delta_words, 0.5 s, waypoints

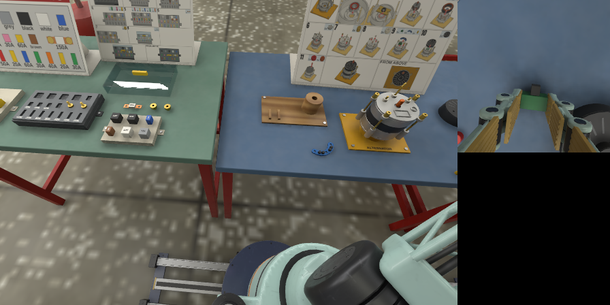R 952 607 454, 1 100 0, -55 1 83, 39. Base. Camera 1443, 0 85 53, 100 0 0

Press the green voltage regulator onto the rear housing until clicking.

R up 10 tipaway 0 close 12 B500500500
